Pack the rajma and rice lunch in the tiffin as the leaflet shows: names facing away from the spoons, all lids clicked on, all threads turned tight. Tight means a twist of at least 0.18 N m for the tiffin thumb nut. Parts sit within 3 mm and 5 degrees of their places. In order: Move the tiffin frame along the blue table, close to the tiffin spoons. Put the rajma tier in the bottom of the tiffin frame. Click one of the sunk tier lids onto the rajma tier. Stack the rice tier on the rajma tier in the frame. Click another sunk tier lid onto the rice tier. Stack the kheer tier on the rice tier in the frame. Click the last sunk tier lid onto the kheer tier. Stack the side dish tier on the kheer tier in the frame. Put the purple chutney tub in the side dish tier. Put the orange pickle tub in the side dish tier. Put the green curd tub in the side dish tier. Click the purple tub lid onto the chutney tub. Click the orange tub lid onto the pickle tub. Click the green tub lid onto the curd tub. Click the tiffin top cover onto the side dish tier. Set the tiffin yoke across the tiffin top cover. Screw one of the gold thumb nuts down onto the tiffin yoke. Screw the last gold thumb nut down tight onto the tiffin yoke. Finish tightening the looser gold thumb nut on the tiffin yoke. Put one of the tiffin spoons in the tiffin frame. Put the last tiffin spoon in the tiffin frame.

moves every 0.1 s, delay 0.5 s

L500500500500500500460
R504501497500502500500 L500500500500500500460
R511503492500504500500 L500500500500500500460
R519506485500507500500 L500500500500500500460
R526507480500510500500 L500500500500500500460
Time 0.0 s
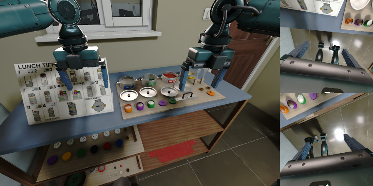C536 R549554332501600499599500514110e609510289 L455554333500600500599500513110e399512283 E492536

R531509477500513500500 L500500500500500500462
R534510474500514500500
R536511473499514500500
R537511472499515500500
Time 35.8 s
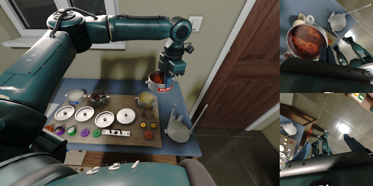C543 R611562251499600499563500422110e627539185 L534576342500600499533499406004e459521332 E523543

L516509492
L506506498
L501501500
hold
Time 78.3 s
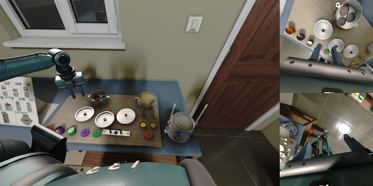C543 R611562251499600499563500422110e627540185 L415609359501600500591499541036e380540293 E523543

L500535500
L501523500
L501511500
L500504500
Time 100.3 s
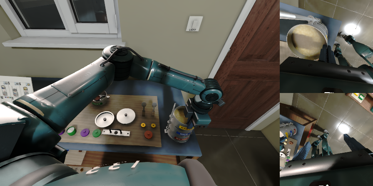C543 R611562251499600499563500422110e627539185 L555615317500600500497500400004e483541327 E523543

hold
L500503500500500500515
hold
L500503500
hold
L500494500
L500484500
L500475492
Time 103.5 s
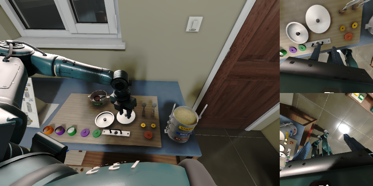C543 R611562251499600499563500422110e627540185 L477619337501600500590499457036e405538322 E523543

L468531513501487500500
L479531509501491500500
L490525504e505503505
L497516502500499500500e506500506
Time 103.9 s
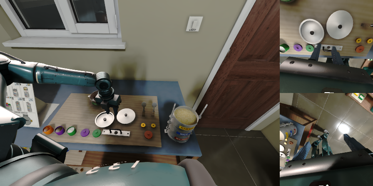C543 R611562251499600499563500422110e627540185 L458626345501600500599499483036e395541313 E523543

L500507501e503500503
Le500501500
hold
hold
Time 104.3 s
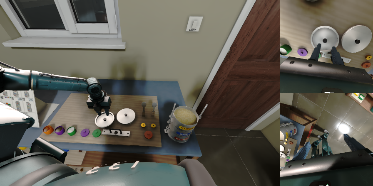C543 R611562251499600499563500422110e627540185 L446638350500600500600500500036e394544312 E523543

hold
hold
hold
L500506500
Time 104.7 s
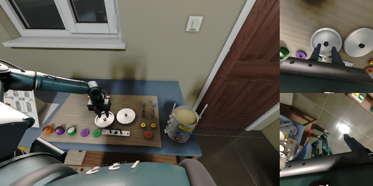C543 R611562251499600499563500422110e627539185 L446641350501600500600499501036e395544313 E523543

L499512500
L499515500
L500515500
L500513500
L500511500
hold
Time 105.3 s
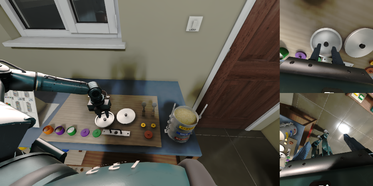C543 R611562251499600499563500422110e627539185 L446644350500600500600500501036e396545314 E523543

L500502500
hold
L500500500500500501465
hold
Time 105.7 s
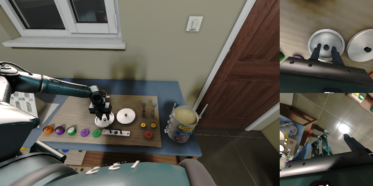C543 R611562251499600499563500422110e627539185 L446649350500600500600500501036e398547315 E523543

L500500500500500500500
L500500500
hold
hold
hold
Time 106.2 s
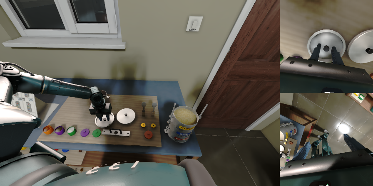C543 R611562251499600499563500422110e627539185 L446650350500600500600500501028e398547316 E523543

hold
L500489500
L500477500
L501464500
L501455499
L500449500
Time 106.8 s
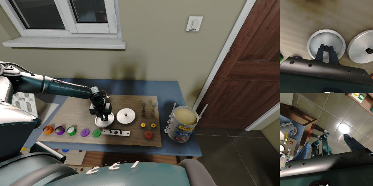C543 R611562251499600499563500422110e627539185 L446650350500600500600500501017e398547315 E523543

L500447500
Re499500500 L500445500e489487487
L500445500e491488489
L500445500e493489490
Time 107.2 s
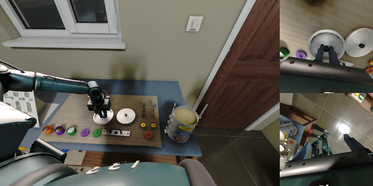C543 R611562251499600499563500422110e627539185 L446636350500600501600500501017e393543311 E523543

L501446500
L502446500
L504447499
L517454497
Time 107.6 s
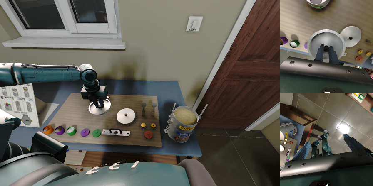C543 R611562251499600499563500422110e627539185 L446613350500600501600500501017e388539305 E523543

L532464495
L545480494
L552493492
L554499491500501499500e534484528
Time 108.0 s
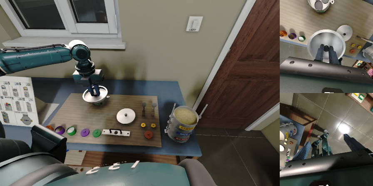C543 R611562251499600499563500422110e627539185 L446590349500600501600500501017e386535303 E523543

L554500491e537483526
L555500492
L555500491
L555500491
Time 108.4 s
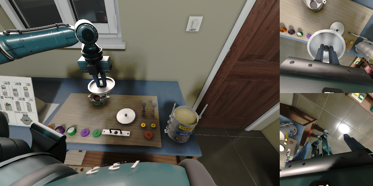C543 R611562251499600499563500422110e627539185 L463580347499600500600501501017e396529313 E523543

L554500492
L554500491500501500500e550492515
L554500491e551492511
L554500491500501499500e553496508
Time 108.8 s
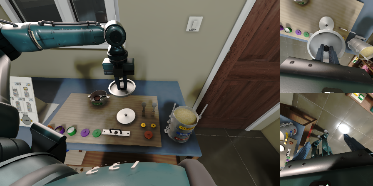C543 R611562251499600499563500422110e627539185 L486580343500600500600500500017e413523324 E523543

L554500491e552497504
L554500491
L555499492
L554499492
